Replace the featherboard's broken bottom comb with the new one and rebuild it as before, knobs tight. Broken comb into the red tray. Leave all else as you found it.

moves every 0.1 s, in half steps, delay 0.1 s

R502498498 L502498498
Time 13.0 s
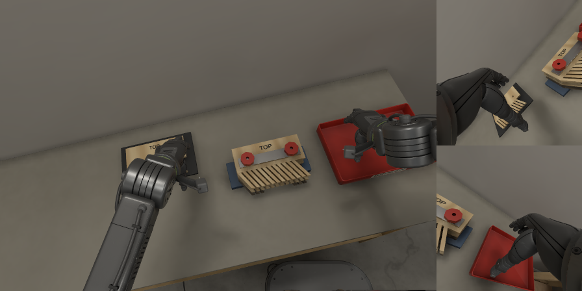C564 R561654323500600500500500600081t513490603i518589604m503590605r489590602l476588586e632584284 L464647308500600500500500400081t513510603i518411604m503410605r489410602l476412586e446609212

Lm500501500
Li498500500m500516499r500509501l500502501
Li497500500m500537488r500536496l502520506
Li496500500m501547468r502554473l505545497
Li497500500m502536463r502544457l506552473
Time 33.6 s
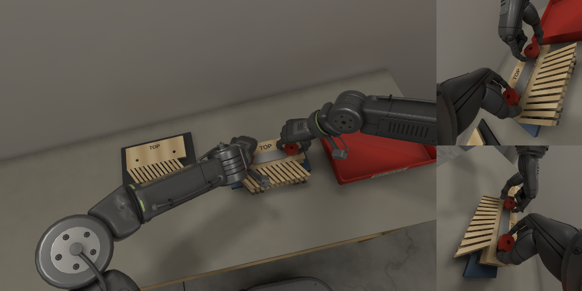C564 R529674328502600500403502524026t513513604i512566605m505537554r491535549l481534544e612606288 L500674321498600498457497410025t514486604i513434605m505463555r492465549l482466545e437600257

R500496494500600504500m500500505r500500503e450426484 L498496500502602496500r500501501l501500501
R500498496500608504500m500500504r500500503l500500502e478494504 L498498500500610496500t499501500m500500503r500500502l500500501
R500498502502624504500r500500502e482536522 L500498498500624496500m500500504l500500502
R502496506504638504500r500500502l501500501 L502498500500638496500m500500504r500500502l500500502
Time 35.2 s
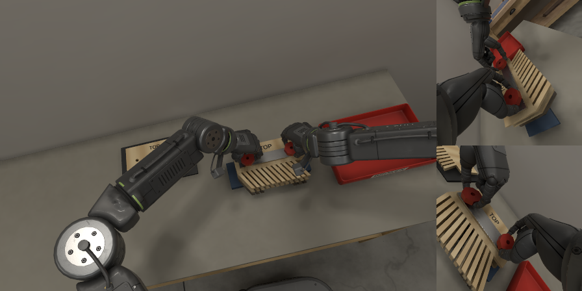C564 R529674328501600499444502583016t512520604i516561605m505536557r491534551l482534546e608599287 L500674322498600499407498462017t511482604i516440605m505464557r492467551l483467547e433614258

R500498502502388504500t501505500i500491499m500500497r500500498 L498498494502388496500t503489498i499510498m500500497r500500498e536400492
R500498502500392504500t501503499i500493499m500501498r500501498l500501498 L500498494500394498500t500493499i500507499r500500498l500499498e526452502
R500500500500388502500t500503499i501495499m500501500r500501499l500501500 L500498496500388498500t498495499i500506499m500499498r499499498
R498500498498376502500t498502499i501496499m500500502r500501501l500500501 L500498498502376498500t500497499r499499499
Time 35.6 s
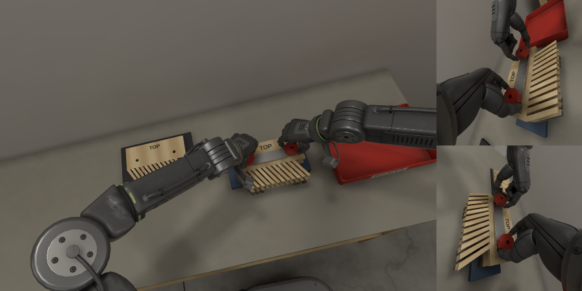C564 R529674328502600500406501535018t514518605i512562605m505537554r492534549l482534544e614609288 L499674322499600499447499415018t515481604i512438605m505464554r492467549l483467545e437598256

R498498498498364502500t497505499i501494499m500500503r500500502 L500498500504362500500t500496499i501509498m500499500r500499500l500499500
R500498496498356504500t497510498i501489498e402556533 L500498500504354500500t501492498i502514497r500499500l500499500e586492550
R500498494496374504500t499517496i503482496m500500501e396524529 L500496498504372500500t500486497i502518496e592488546
R498498494498414504500t500523493i504475492m500500498r500501498l500500499 L502496496504412502500t501480495i503521495r500499499l500499499
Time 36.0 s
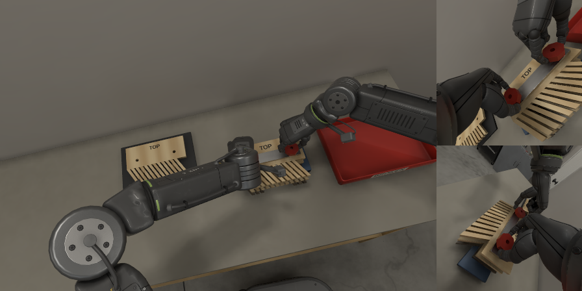C564 R529674328502600501405502468019t514518604i512562605m505537557r492535550l482534545e607621292 L500674322500600499513499401019t514482604i513439605m505463553r492466548l482466544e444598261

Rt500522494i503476493l500501498 L502496496502454502500i503520494m500500499
Rt501520494i502479494 Lr500499499
Rt501519495i501481495m500500498r500501498 Lt501483496i501517496
R500498496t501516496i502484496 Lt502486497i501515497
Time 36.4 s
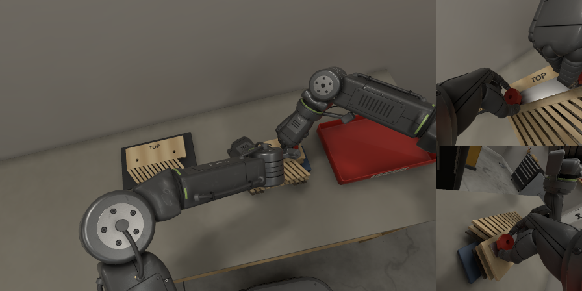C564 R529674328500600500423500436018t512518604i513560605m505537555r492536549l481535544e598622294 L500674322500600500549500413018t513481604i514439605m505462553r492465547l482465543e453596265

Rt501514497i502487497m500501498l500500499 Lt502488497i500513497
R500498496500498500500t501510498i502491498 L500498496500498500500t502492499i500509498
R500498496500494500500t501509499i501492499e488498502 L500498498500494500500t502495499i500507498
Rt500505499i500495499e486492502 Lt501497499i501504499
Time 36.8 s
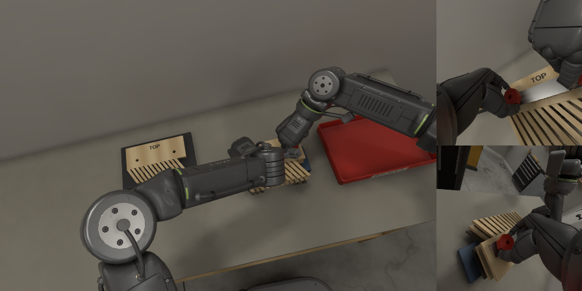C564 R529674328500600500424500435019t512518604i513561605m505538553r492536547l481535543e598622294 L500674322500600500549500413018t513481604i513439605m505462553r492464547l482465543e453596265

R500498496500498500500t500501500i500499500m500499501 L500498496500498500500t500499500i501501500
R500498496500522500500t500499500i500501500 L500498496500522500500t500501500i501499501
R500498496500566500500t500499500i500502500 L500498498500566500500t500502500i500498500e456502480
R502500496500608500500t500499500i500502500 L502498498500606500500t500502500i500498500
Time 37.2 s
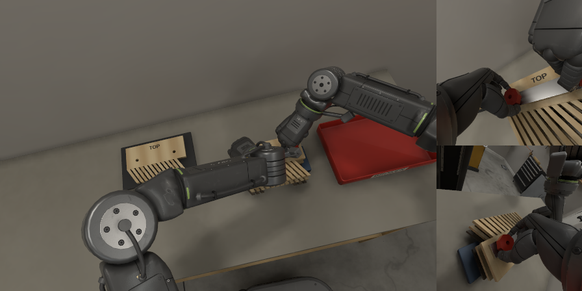C564 R529673328500600500424500435021t512516605i513561605m505537553r492536547l481535543e597621294 L500674322500600500549500413021t513483604i513437606m505462553r492464547l482465543e453596265

R500498494500634500500t500498500i500503500 L502498496500632500500t500503500i500497500e416508456
R500496494500642502500t500497500i500503500e570422466 L500498494500638498500t499503500i500497500e416524458
R496496496502638504500 L498498494500636498500i500498500e426536464
R496496496502628504500t500498500r500500501l500500501 L496498498502628498500m500501504r500502502l500500502
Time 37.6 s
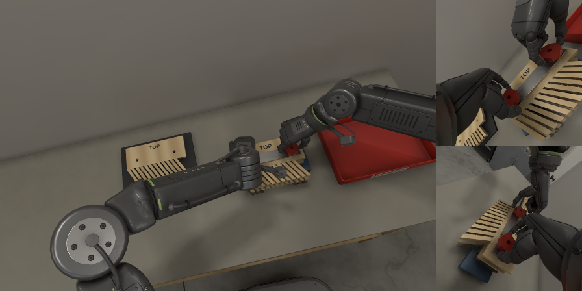C564 R529674328502600500400502492024t512514605i513565605m505537554r492536547l481535543e610614290 L500674321499600498491498400025t513486604i513434606m505462553r492464547l482465543e442597259

R496496496502612506500m500500504e426342462 L496498500504612496500t500501500m500502506r500502505l500502504e458546488
R498496496500598504500m500500505r500498505l501498504e394348459 L498496502504598496500i499501500m500501506l501503504
R502496496498586504500m500500505r500499503l501499503e410394468 L500496500504586496500m500500505l500502504
R504498496498590502500m500500505r500497504l501499505e456464490 L500498498502588496500m500499504r500500502l500500502
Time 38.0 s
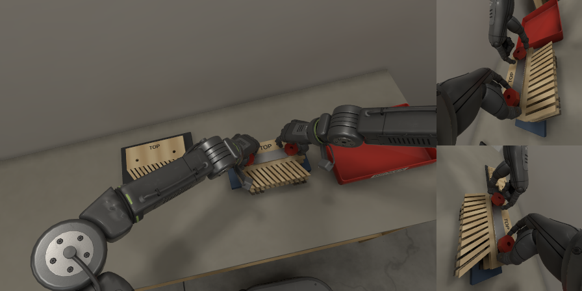C564 R528674327501600500415501553027t512512605i513566605m505537557r492536549l481534544e604591285 L500674321499600499433498425026t513487604i513433606m505464558r492466551l482467546e434604256

R502498498500608502500r500498503e496528518 L500498498502606498500r500500502l500500502
R502498504502628502500m500500503l500499503e504570538 L500500500500626498500
R502494506504642502500r500500502l500500501e476570540 L502498500500640498500m500500501r500500502
R504494504504632502500t501502500i500499500r500501502l500500501 L502498500500630496500t500499500i500502500r500500502l500500501
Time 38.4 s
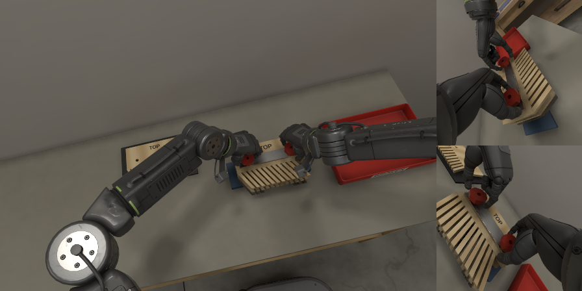C564 R528674327501600498454502589027t512512605i513566605m505537562r492533553l482533549e599589285 L499674322499600500405499469026t513487604i512434606m505463562r492466554l482467549e433616259

R504496500504598500500t501512498i501489498m500500499r500501501l501500500 L502498498500596496500t500492499i501509498m500500499r500500501
Rt500504500i500496500m500499500r500501501l500500501 L502496496500556498500t500496500i500505500m500500501r500500501
Rt500504500i500496500m500499500 L502498496500522500500t500495499i500506499m499500500
R502498496500488500500t502516497i502485497m500500499r500500499l500500499 L502498496500488502500t501483497i502518496m500500499r500499498l501500499
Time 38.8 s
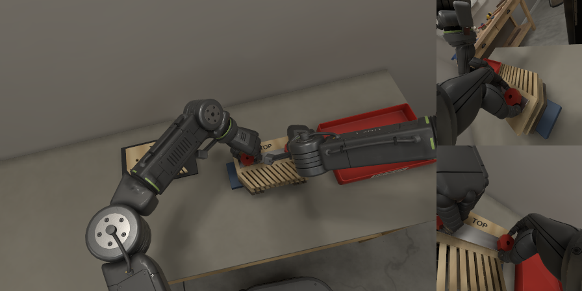C564 R529674328500600500511500599020t512517604i513562605m505537562r492534555l482533550e593595288 L500674322501600500404501527020t513483604i512438605m505463562r492466555l482467550e443623266

R502498498500440500500t504530490i504471490m500500497r500500497l501500498 L500500498502440502500t503470490i505530489m500500497r500500497l501500498e460486476
R502498498500396500500t504532487i505469487 L500498500502398502500t503469489i505530488
R502498498500366500500t503529489i502472489m500500497l501500498e604534489 L498498500502368500500t503471490i505528489m500500497r500500498l501500498e428444446
R500500498500358500500t503524492i501476492m500500497r500500498l500500498 L500498500502360498500t502477493i504524492m500500497r500500498l501500498
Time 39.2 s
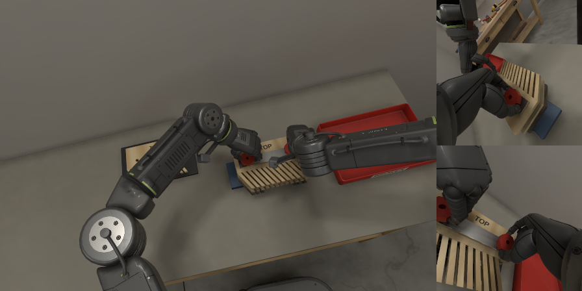C564 R529674328500600500491500600017t512519604i515560605m505536560r492534553l483533548e598595288 L500674322499600500400499506017t513482604i512440605m505464560r492466553l482467548e439622263

R502498498500364502500t502519495i500480494r500500498l500500498 L500498498502366496500t501482496i502519495r500500498
R498498498500372502500t509515497i493482495m500500497r500500498l500500498 L500498496502374496500t501487497i501513497m500500497r500500498l500500498e510384476
R500498502502380502500t508511498i497485497r500500498l500500498e542576508 L498498494502382496500t500491498i501509498r500500498l500500498e524402488
R500498502500384504500t505508499i500489498m500500497r500500498 L498498494500386498500t500493499i501507499m500500498r500500498e524444500
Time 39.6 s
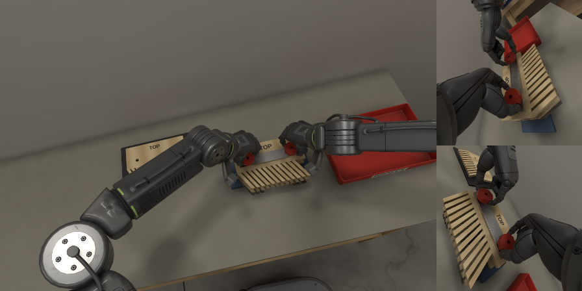C564 R529674327502600499426502567017t512520604i513562605m505536556r492534551l482533546e610600287 L499674322498600500422499438018t513482604i513440605m505463556r492466551l483467546e433608256

R500498500500382504500t501505499i501493499m500501498r500501498l500501498 L500498496502384498500t499495499i500507499m500499499r499499499l500499499
R498498498498372504500t497504499i501495499m500501499l500501499 L500498498502374498500t501493499i501511498
R498498496498362502500t496502499i501496499m500501501r499501500l500501500e440588532 L500498500504364498500t502490498i501515497m500499499r499499499
R498498494498354504500t495503499i501495499m500500503r499501502l500500501e408562534 L500498500504358500500t502489498i502517496l500499499e586488550
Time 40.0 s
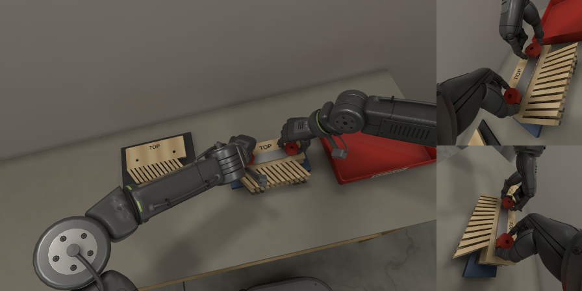C564 R529673328502600500401502511018t517518605i512562605m505537554r492534549l482534544e613615289 L499674322499600498472498404018t512481604i513438605m505463554r492466549l482466544e437601257

R498498494498362504500t496507499i501490499e390528531 L500498498504366500500m500500499e598482549
R498498492498398504500t497513498i502484497m500500501r500501500 L502498498502400502500i501515497m500500499r500499499
R498498494498438502500t499510498i501488498r500500499e436494512 L502498496502440502500t501492498i501509498e558484522
R500498494498474500500t501502499i501498499m500500499 L500498496500474502500t500498500i500502500m500500501r500500501
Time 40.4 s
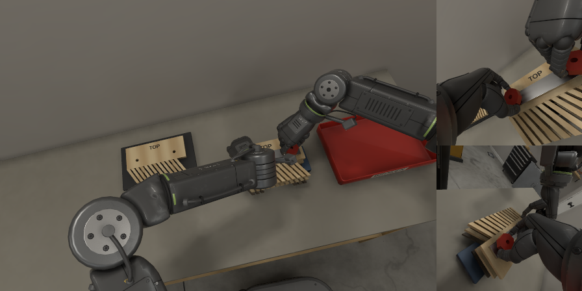C564 R529673328500600500418500442018t514518605i512561605m505537556r491535550l482534545e600622294 L500674322501600500541500409019t512482604i513440605m505462553r491465548l482466544e449598264

R500498496500506498500t501501500i500501500 L500498496500508502500t501500500i500499500m500500501r500501501
R500498494500554498500t501501500 L502498496500554500500t501501500i500499500
R500498494500598498500t501500500i500502500e582470480 L504500496500598500500t501501500i500498500e434506468
R500498494500630500500t501499500i500502500 L502500496500628500500t500502500i500498500
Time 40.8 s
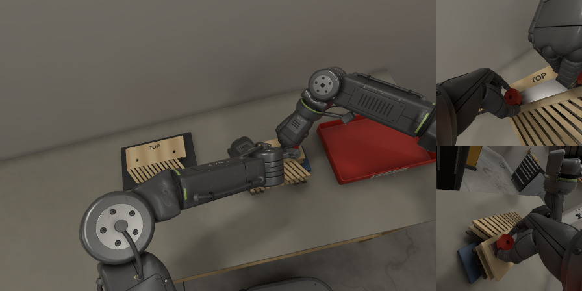C564 R529674328501600500421500439021t514517605i512563605m505537555r491535549l482534545e599620294 L500673322500600500544500410021t512484604i513438605m505462554r491466549l482465544e451597264

R500498494500640502500t501497500i500504500e576424466 L500498494500640500500t500503500i500497500
R498496494500636504500 L498498494500636500500
R496496496502626504500 L498496496502628498500t500502500m500500502r500500501l500500501
R496496496502610504500t499498500i501500500m500500503r500500502l500500501e450356466 L498494500504612496500m500501504r500500502l500501503
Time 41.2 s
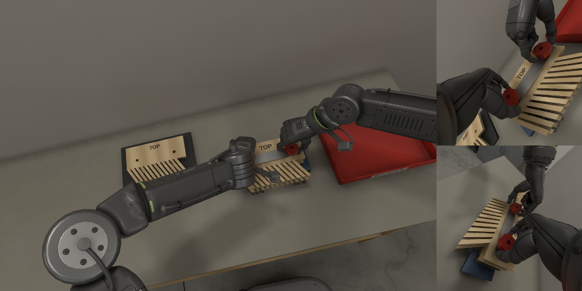C564 R529674328502600500400502506025t515514605i512566605m505537555r491535549l482534545e611610289 L500674321499600498476498403025t513486604i513434605m505462554r491466549l482465544e439598258

R496496496502596504500t498499500m500500505r500500503l500499503 L498494502504598496500m500501503
R500496496500584504500t498499500m500500505r500500503e398372463 L498496502504584496500i500501500
R504496496498580502500m500500504r500500503l501499503e430426476 L498498500502580496500m500500503r500500502l501501502
R504498498498594502500e480498504 L500498498500594498500m500500504r500501502l501501502
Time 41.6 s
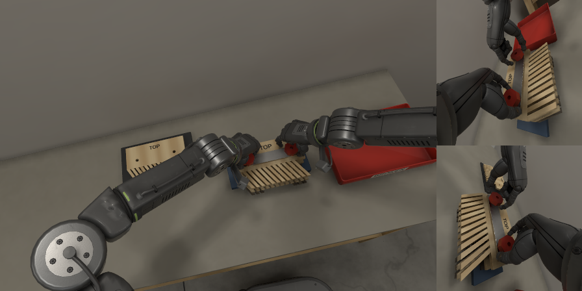C564 R528674327501600500418501557026t514513605i513566605m505537560r492535552l482533547e601588283 L500673321499600500428499431026t512487604i513434605m505463557r492466551l482466546e433605256

R502500500500614502500e506550528 L500498498500614500500r500501503
R502498504504634502500r500500501l500500501e498572540 L502498500500632500500m500500502r500500502l500500502
R502494506506640502500t500502500i500498500r500499502l500500501 L502500500500640498500t500498500i500502500m500500502r500500503l500500502
R504494502504614502500t500504500i500497500 L502498498500616496500t500495499i500505499m500500501r500499501
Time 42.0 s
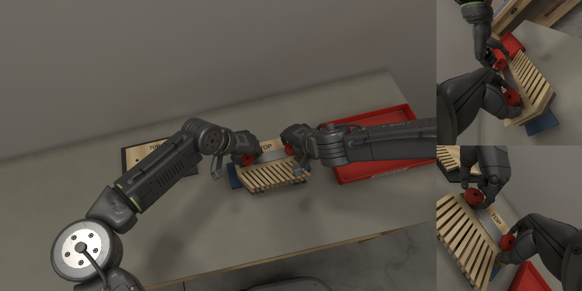C564 R529674327501600498460502592026t513513605i513566605m505537562r492535554l482533549e599590285 L499674322498600499402498478026t512487604i513434605m505463561r492467554l482467548e434617260

R502494498504576500500t500513498i501488498m500500499r500499499l500500499 L502498496500576496500t500499500i500501500r500500501
R502498496502536500500t500503500i500497500m500500501r500499500l500500501 L502498496t500498500i500502500
R500498496500508500500t500508499i500492499m500499500l500501500 L502498496500508500500t501486498i502514498m500500499r500500499l500500499
R502498498500464500500t502521494i502479494m500500498r500500499l500501499 L502498500500464500500t503472492i504528491m500500497r500500497l500500498
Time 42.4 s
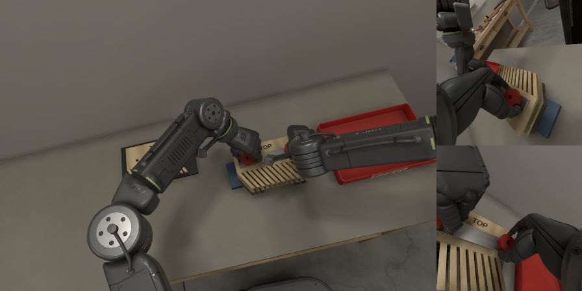C564 R529673328500600500510500600020t512517604i513562605m505537562r492534554l482533549e592594288 L499673322500600500404500529022t513485604i513436605m505463562r492466555l482467550e443623266

R502498498500418500500t504533487i505467487m500500497r500500497l501500498 L500500500500418502500t504465486i505534485l501500498e448478466
R504498498500380500500t503529489i504471489m500500497l501500498e600536493 L500498500500380502500t503469488i503529488m500500497l501499498
R504498498500362500500t502526491i505474491m500500497r500500498l501500498 L500498498502362500500t503473491i501526490m500500497r500500498l501499498
R502498498500362500500t503521494i500477493r500500498l501500498 L500498498502362498500t503478493i501522493r500500498
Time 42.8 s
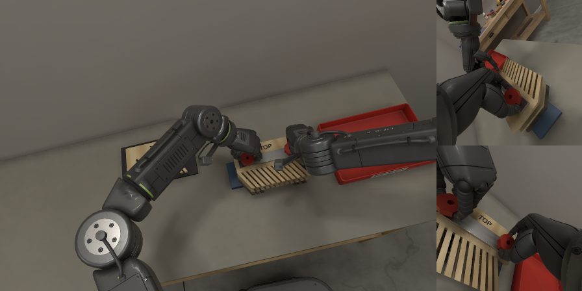C564 R529673328500600499479501598017t512520604i516561605m505537559r492533553l482533548e600595287 L499674322499600500400499498017t512481604i515440605m505463559r492466553l483467548e437621262

R496498500502370502500t511519495m500500497r500500498l500500498 L498498498504370496500t502482496i502516496m500500497r500500498l500500498e492392468
R496498500502378502500t511517496i495479494r500500498l500500498e554580506 L498498498502378496500t499488497i502511498r500500498l500500498e520388482
R500498502502382504500t509514497i498483496m500500497r500500498l500500498 L498498496502384498500t499492499i502508499m500500498r500500498
R500498500500384504500t505510498i499489498r500501498 L500498496502386498500t498495499i500506499m500500498r500499498l500500498
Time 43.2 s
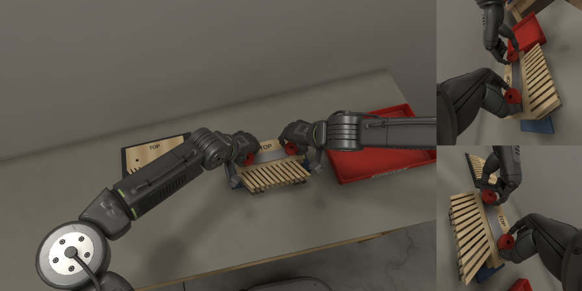C564 R529673328502600499420502560017t512519604i514561605m505537556r492533550l482533546e611601287 L499673322499600499427499432018t514482604i513439605m505463556r492466550l482467545e433606256

R500498500498378504500t501507499i500493499l500501498 L498498496502380498500t499496499i500505499m500499499l500499499
R498498498498368502500t496504499i501495499m500501499l500501499 L498498498504370498500t501495499m500499500r500499500l500499500
R498498496498360502500t495503499i501495499m500501501r500502500l500501500e422568532 L498498500504360498500t501493499i501510498m500500501e576488544
R498500494498356504500m500500502r500501501l500500501e394538533 L500498500504356500500t501489498i502516497
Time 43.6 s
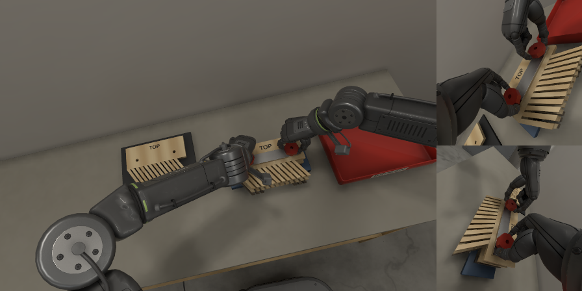C564 R529673328502600500400502500018t518519605i512562605m505537554r492534548l482534544e612618290 L499673322500600499481499402019t512481604i513437605m505463554r492465549l482466544e440597258

R498498494498384504500t496507499i502490499e402512525 L500498498502384500500t501482495i503522494m500500499r500499499
R498498494498426504500t497512497i502484497 L502498496502426502500t501481495l500499499
Rt499520495i504477494m500500499r500500499 Lt501482495i501518495
Ri503479494m500501498r499501498l500501499 L500498496t502484496i501516496m500500499r499499499
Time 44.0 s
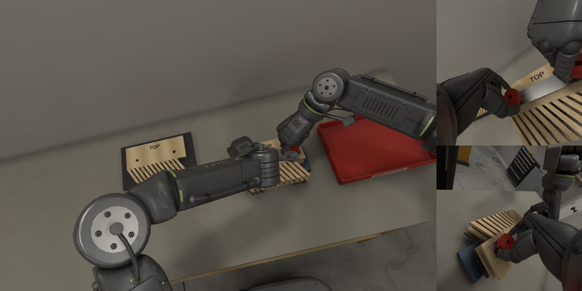C564 R529673328500600500420500439018t515518604i512562605m505537556r492535549l482534545e599622294 L500673322500600500545500410018t512482604i514440605m505463554r492465548l482465544e452595264

Rt499517496i503483496 Lt502486497i501515497l500500499
Rt499515497i502486497m500501498l500501499 Lt502488497i502513497
Rt499511498i502489498l500500499 Lt501491498i501511498r500500499
R500498496500496500500t499509498i501491498 L500498498500498500500t501492499i501510498
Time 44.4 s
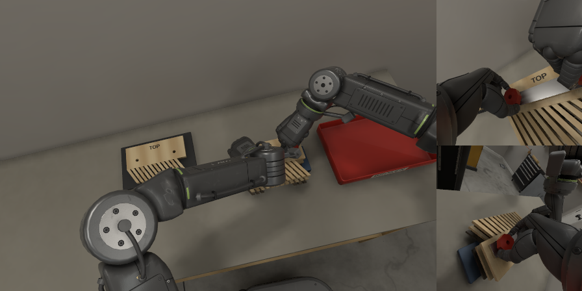C564 R529673328500600500424500435019t514518605i513561605m505538554r491536548l482535544e598622294 L500673322500600500549500413018t512481604i513439605m505463553r491464548l482465543e453595265

R500498496500494500500t499508499i501493499e488496502 L500498498500494500500t501493499i500509498
Rt499504499i500497499e488494502 Lt500497499i500504499
R500498498500502500500t501500500i500501500 L500498496500502500500t500499500i500499500
R500498496500536498500t500499500i500501500 L500498496500536500500t500501500
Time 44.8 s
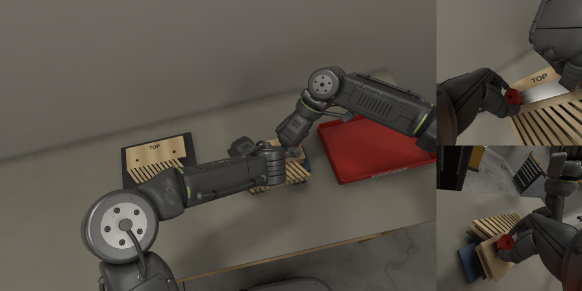C564 R529673328500600500425500434020t513517605i513561605m505538553r491536547l481535543e597622294 L500673322500600500551500414019t512482604i513439605m505463553r491464547l482465543e454595265

R500498496500580498500t500498500i500502500e566478484 L502498496500580498500t500501500i500498500
R500498494500618498500t500498500i500502500 L502500498500616498500t500502500i500498500
R500498494502640502500t500496500i500504500e590436466 L502500496500636498500t500503500i500497500
R498498494502642504500i500502500m500499502r500500501l500500501 L500498494502638500500t500503500i501497500e418532460
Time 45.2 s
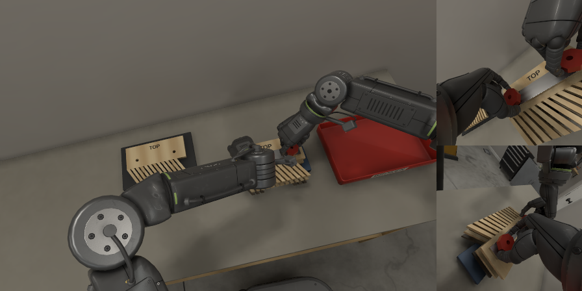C564 R529673328502600500408502460023t513515605i513564605m505538553r491536547l481535543e605619292 L500673322500600499522499403022t512484604i513436605m505463553r491464547l482465543e447596262

R498496496502634506500 L498498496502632498500i500499500m500500501r500500501l500500501
R496496496500622506500m500499504r500499504e464354466 L498496498504622498500m500501505r500501503l500501503e446550478
R496496496500608504500m500500505l501498503e416342462 L498496500504608496500t500501500m500501506e452574490
R500496496500598504500t499500500m500500505r500500503l501499503e402362463 L498494502504596496500m500500505r500503503l501502504e458600496
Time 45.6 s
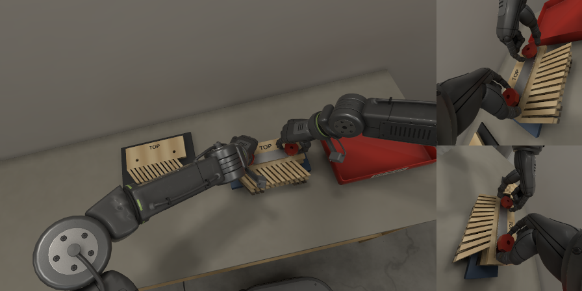C564 R529674328502600500405501532027t513512605i513566605m505537555r491535549l481535544e611602287 L500674321499600498453498412026t512487604i513434605m505463555r491464548l481465544e436600256

R502496496500592502500m500500505r500499504l501498503e430420476 L498496500502588496500m500500504r500501504l500500503
R502498496500602502500l501499503e474492502 L496498498500598498500m500500503
R500498500500620502500e496548528 L500500498500616498500r500499503l500500501
R502496506504636502500r500500501e490576542 L502500500500634498500r500500502l501500501
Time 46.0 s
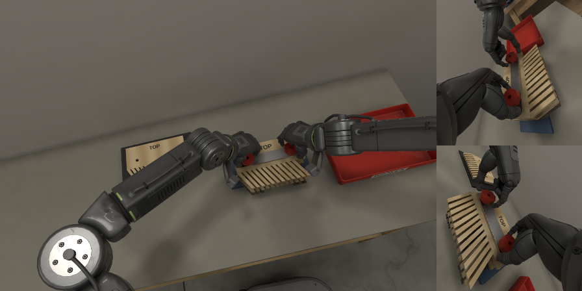C564 R528674327501600499434502575027t513512605i513566605m505537561r491534554l482533548e599586283 L499673321499600499416499446026t512487604i513434605m505464561r491466553l481466548e431614256

R504494506504646502500t500501500i500499500m500500501r500500501l500500502 L504500500500644496500t500499500i500501500m500500501r500500502l501501502e580548560
R504496502504622502500t500503500i500497500e436530524 L502498500500620496500t500496500i500504500
R502496496502582500500t501512498i501489498m500500499r500500499l500501500 L502496498502580496500t500499500i500501500
R502496494502540500500t500503500i500497500m499500500r501500500l500501500 Lt500496500i500504500
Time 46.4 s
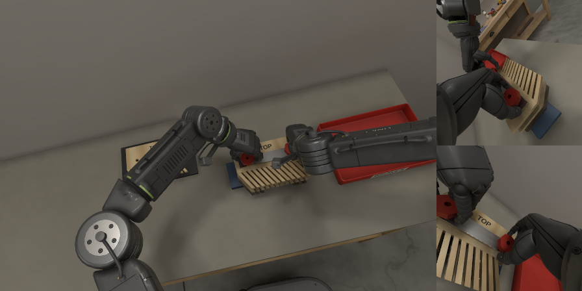C564 R529674328500600499500501600026t513513605i513565605m505537562r491534555l482532550e595595288 L499674322500600499401500514024t512486604i513435605m505464562r492466555l482467550e440623264

R502498494500512500500t500505499i500495499 L502496496502510500500t501490499i501510499m500500499r500500499
R502498498500468500500t502518496i502481495m500500498r500500499l500500499 L502498498500468502500t501500500i500501500m500499500r500501500
R502500498500420500500t503531489i504468488r500500497l500500498e562506492 L502498500500422502500t500497500i500504500e448480466
R502500498500380500500t503532488i505467487m501500497l501500498 L500498500500384502500t501485496i501515496m500500499r500500499l500500499
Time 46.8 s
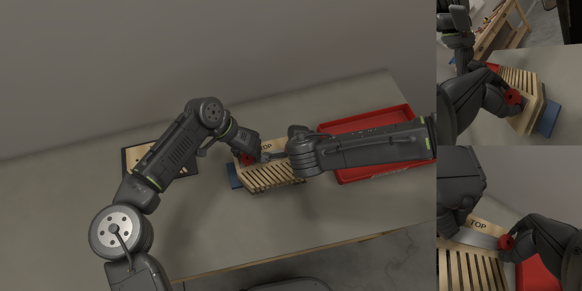C564 R529673328500600500514500599018t513518604i513562605m505537562r492534555l482533550e592595289 L500673322500600500404500527020t512483604i513439605m505464562r492466555l482467550e443623266

R502498496500360500500t503531488i504470488m500500497l501500498e606534487 L500498498502364500500t502474492i503526491m500500497r500500497l500500498e432438444
R502500496500358500500t503527491i503473490r500500498l501501498 L500498496502362498500t503475492l501500498
R504500498500366502500t502521494i503477493m500500497r500500498l500500498 L500496496502368496500t502480495i503521494m500500497l501500498
R500498500502374502500t503515496i499482495r500500498l500500498e554562502 L500496496502376496500t502483496i503518495m500500497r500500498l501499498
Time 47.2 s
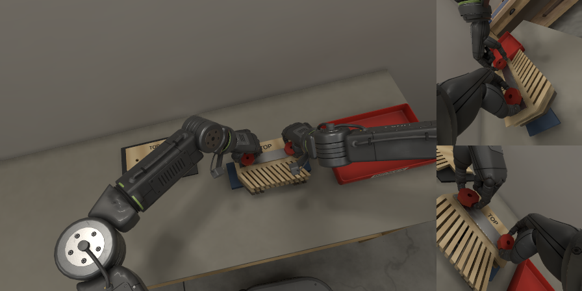C564 R529673328501600499449502586017t512520604i517561605m505537558r492534552l483533547e607598287 L499674322498600500407498463018t513481604i512439605m505463560r492467553l482467548e433615258

R498498500502380504500t509512498i492484496m500500498r500500498l500500498 L500498494502384496500t501485497i502514497r500500498e522420492
R500498502502382504500t509511498i497486497m500500498r499500498 L500498494502386496500t501489498i501511498m500500497r500500498l500500498e522460504
R500498500500376504500t505509498i498491498m500500498r499501498l500501498 L500498496502380498500t501492498i500510498r500500498l500500498
R498500498498366502500t500506499i500493499 L500496498502370498500t502495499i500509498m500500498r500500498
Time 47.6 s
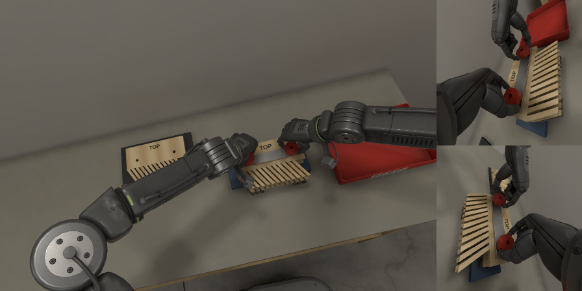C564 R529673328502600500407502537018t515518604i513561605m505537555r492534549l482534545e614608288 L499674322499600499449498414018t511481604i513438605m505463556r492467551l482466546e435602256

R498500496498356502500t496504499i501494499l500501500e428580534 L502496498504360500500t503496499m500500498r500499498l500499498e570492546
R500500494496350504500t495504499m500500501r500501501e394552535 L502496498504356500500t502493499i502512498m500499498e598478551
R500498494496374504500t495507499i501491499r500501500e394520529 L502496498504378502500t501488497i502516496e600468543
R500498494496414504500t497510498i502487497m500501500 L502496498502416502500t501485497i502518496e584468530
